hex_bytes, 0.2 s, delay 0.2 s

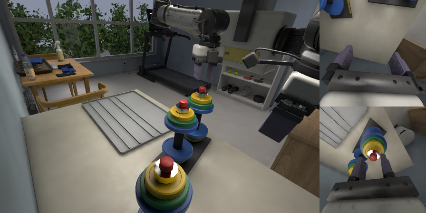R 171 174 576, 0 100 0, 99 0 16, 39. L 251 170 277, -13 99 12, 66 0 75, 94. Base. Camera 479, 3 48 88, 100 -6 0

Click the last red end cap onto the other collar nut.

A8E84176B800800800962800800800800800800000800800800
